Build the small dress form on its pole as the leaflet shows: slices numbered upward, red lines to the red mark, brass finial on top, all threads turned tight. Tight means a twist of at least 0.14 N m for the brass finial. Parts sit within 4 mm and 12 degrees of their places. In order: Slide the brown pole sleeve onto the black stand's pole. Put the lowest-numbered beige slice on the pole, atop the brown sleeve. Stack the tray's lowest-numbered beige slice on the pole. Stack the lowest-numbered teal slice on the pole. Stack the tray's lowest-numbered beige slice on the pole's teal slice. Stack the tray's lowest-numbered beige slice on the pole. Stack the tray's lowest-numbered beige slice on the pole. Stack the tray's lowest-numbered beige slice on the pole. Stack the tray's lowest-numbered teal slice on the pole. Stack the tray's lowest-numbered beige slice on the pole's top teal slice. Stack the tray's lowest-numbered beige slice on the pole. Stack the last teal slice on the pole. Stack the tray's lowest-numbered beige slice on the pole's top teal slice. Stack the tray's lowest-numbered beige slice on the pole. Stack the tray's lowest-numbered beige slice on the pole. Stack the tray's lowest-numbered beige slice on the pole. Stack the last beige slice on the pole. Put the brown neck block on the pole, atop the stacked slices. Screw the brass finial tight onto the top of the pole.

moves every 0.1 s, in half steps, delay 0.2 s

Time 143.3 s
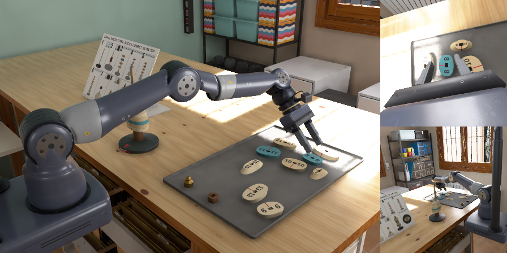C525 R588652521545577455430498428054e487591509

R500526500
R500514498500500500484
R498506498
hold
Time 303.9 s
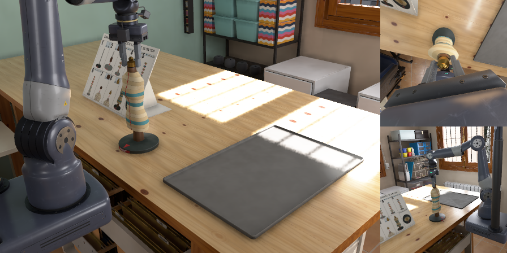C525 R448591560500600499599500490036e414515484

R502500498500382500500
R502500498500384500500
R500498498500384500500
R500498498500384500500
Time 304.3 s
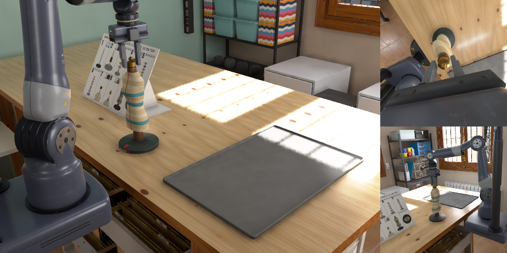C525 R448591560500600499571501570036e415515484

R500500498500384500500
R500500498500384500500
R500500498500386500500
R500498498502384500500
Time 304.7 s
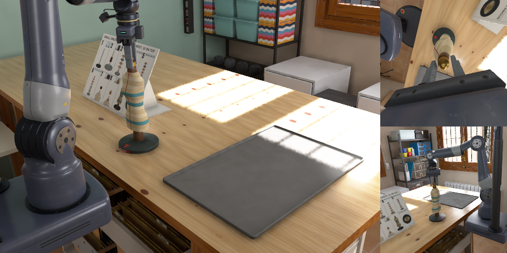C525 R448591560500600499481501598036e415515484

R500498498502402500500
R500500496500448500500
R500500498
hold
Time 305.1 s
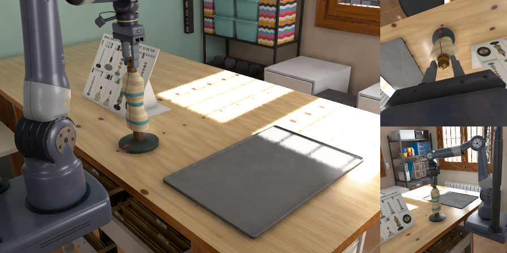C525 R448591560500600499424500565036e415515484

hold
R502498498500500500477
hold
R500500498
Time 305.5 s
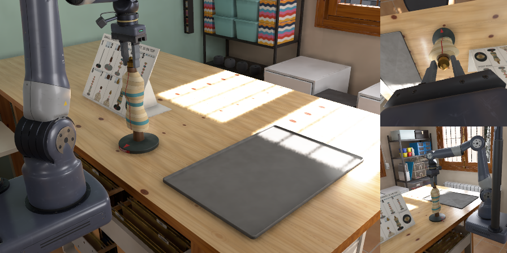C525 R448591560500600499423501564033e415515484

hold
R500500496500518500500
R500500496500564500500
R500500496500602500500
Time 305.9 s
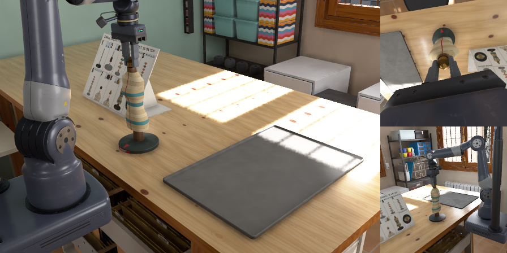C525 R448591560500600499427501568026e415515484

R500500496500614500500
R500500496500614500500
R500500496500614500500
R500500498500616500500
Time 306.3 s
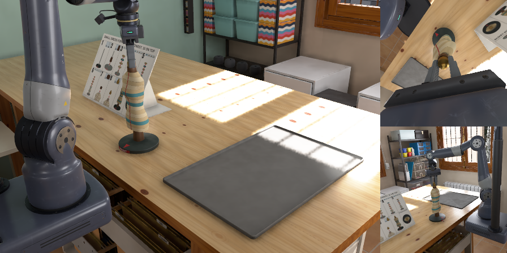C525 R448591560499600499510501599026e415515484

R500500498500616500500
R500500498500614498500
R500500498500616500500
R500500498500616500500
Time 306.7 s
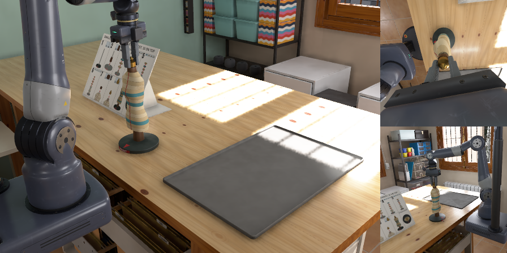C525 R448591560500600499576501564026e415515484

R500500498500618500500
R500500498500490500500
hold
hold
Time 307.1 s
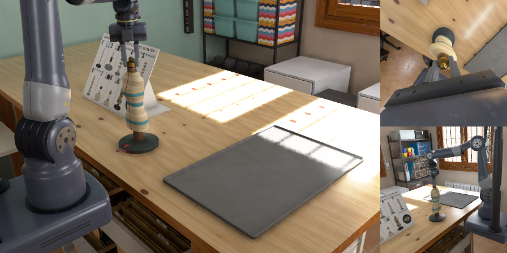C525 R448591560500600499598500519026e415515484

hold
hold
R500498498500514500500
R500498498500530500500
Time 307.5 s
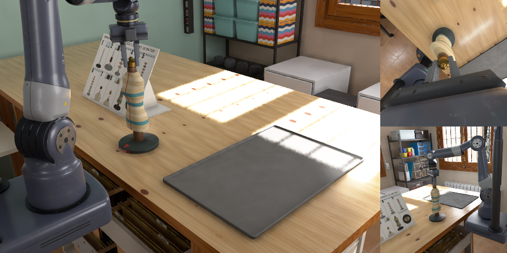C525 R448591560500600499596500529026e415515484

R500498498500538500500
R500498498500538500500
R500498498500532500500
R500498498502522500500
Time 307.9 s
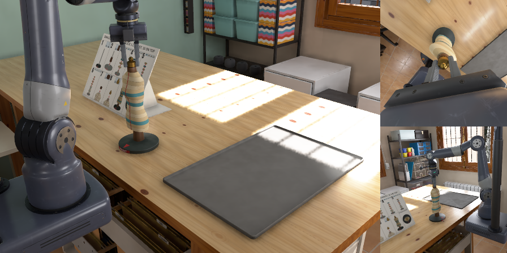C525 R448591560500600499600500503027e415515484

R500500498502512500500
hold
hold
R500500498500502500520
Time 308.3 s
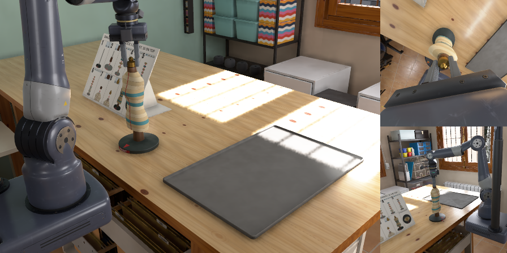C525 R448591560500600499600500496026e414515484

hold
hold
hold
R502496498
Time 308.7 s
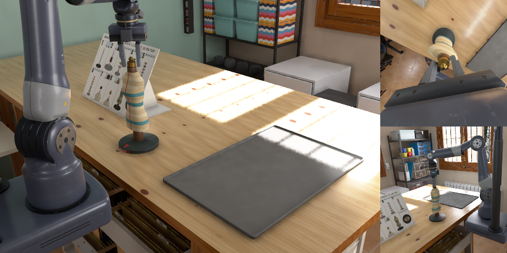C525 R448591560500600499600500496046e414515484

R502486498
R500474498
R500458496502500498500
R498442494506500496500
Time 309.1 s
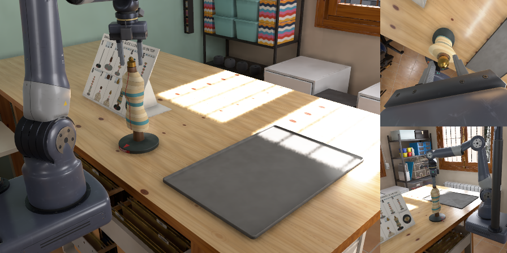C525 R448588560500600499600500495046e414515483

R491430480514500494500
R483428459518500493500
R474440439520500491500
R468454427518500491500
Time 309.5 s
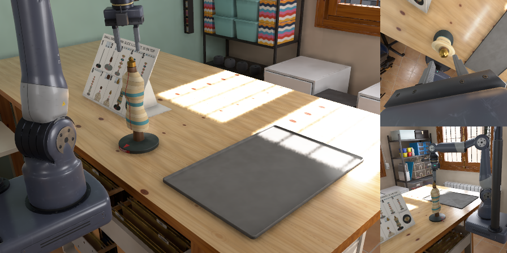C525 R446572554505599511600495495046e410513473

R466472425516500493500
R470486431512500494500
R478496445508500496500
R485498465504500498500
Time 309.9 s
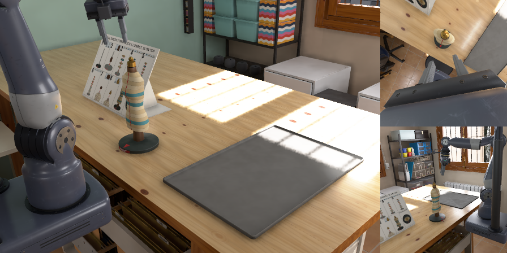C525 R439567539511597522599490494046e399515450

R493500484
hold
R502500500
hold
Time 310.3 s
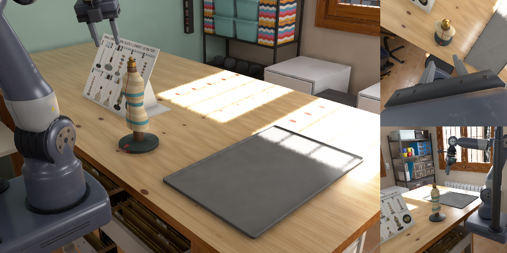C525 R437567536511597523599490494046e397517444

hold
hold
hold
R502500500
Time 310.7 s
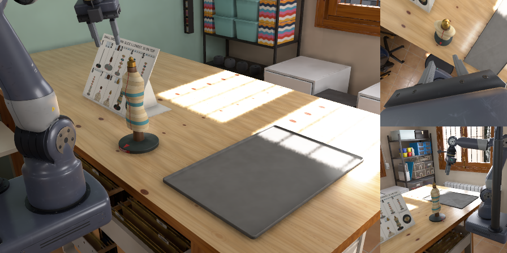C525 R437567536511597523599490494046e397517444

hold
hold
hold
hold
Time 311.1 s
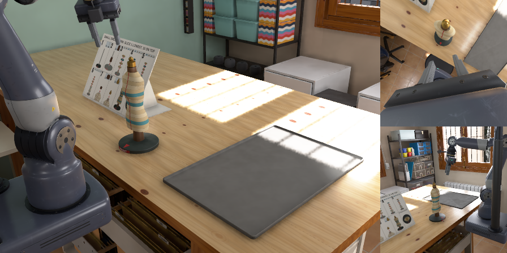C525 R437567536511597523599490494046e397517445

done
